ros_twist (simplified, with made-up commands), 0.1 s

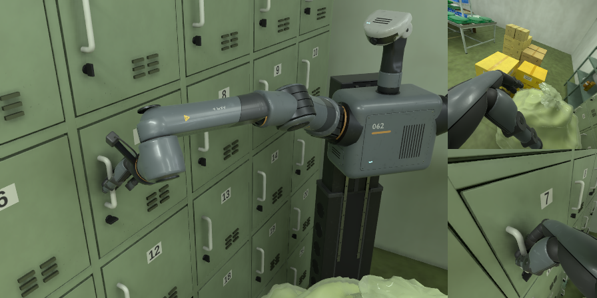R 311 -805 1286, -25 -70 -67, -95 32 1, 0, tips 16 40 123, 24 50 124, 6 58 124, -13 40 63. L 457 56 1385, -16 -73 -67, -99 10 14, 96, tips 17 13 122, 29 -106 124, 6 -107 125, -18 -107 121. Camera 1161 -725 1731, -90 18 -41, 21 98 -2

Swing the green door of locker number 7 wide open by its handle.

right_twist: {linear: {x: 0.031, y: 0.043, z: -0.002}, angular: {x: 0.09, y: -0.02, z: 0.14}}
right_gripper: {position: 0.000}
right_thumb: {thumb_x: 0.000, thumb_y: 0.000, thumb_z: 0.000}
right_index: {index_x: 0.000, index_y: 0.000, index_z: 0.000}
right_middle: {middle_x: 0.000, middle_y: 0.000, middle_z: 0.000}
right_ring: {ring_x: 0.000, ring_y: 0.000, ring_z: -0.016}
left_twist: {linear: {x: 0.000, y: 0.002, z: 0.000}, angular: {x: 0.00, y: 0.00, z: 0.00}}
left_gripper: {position: 0.096}
left_thumb: {thumb_x: 0.000, thumb_y: 0.000, thumb_z: 0.000}
left_index: {index_x: 0.000, index_y: 0.000, index_z: 0.000}
left_middle: {middle_x: 0.000, middle_y: 0.000, middle_z: 0.000}
left_ring: {ring_x: 0.000, ring_y: 0.000, ring_z: 0.000}
